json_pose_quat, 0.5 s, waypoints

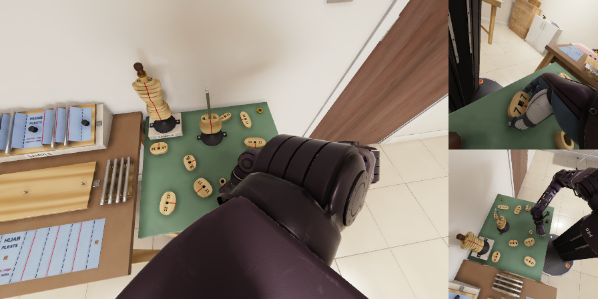R 163 -180 13, -25 7 -96, 27 96 0, 36, tips 12 6 105, 13 73 106, 5 36 62, -8 34 55, -18 33 50. Base. Head -49 61. Camera 92 -53 681, 32 -37 -87, -76 -65 0
{"arm": {"position": [0.163, -0.180, 0.013], "rotation": [0.131, -0.135, -0.982, -0.019], "gripper": 0.036, "thumb": [0.012, 0.006, 0.105], "index": [0.013, 0.073, 0.106], "middle": [0.005, 0.036, 0.062], "ring": [-0.008, 0.034, 0.055], "little": [-0.018, 0.033, 0.050]}, "base": [0.000, 0.000, 0.000], "head": [-0.858, 1.058]}

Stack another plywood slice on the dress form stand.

{"arm": {"position": [0.167, -0.183, 0.025], "gripper": 0.021, "thumb": [0.013, 0.022, 0.104], "index": [0.014, 0.056, 0.105], "middle": [0.005, 0.037, 0.056], "ring": [-0.008, 0.034, 0.050], "little": [-0.017, 0.033, 0.046]}, "head": [-0.840, 1.057]}
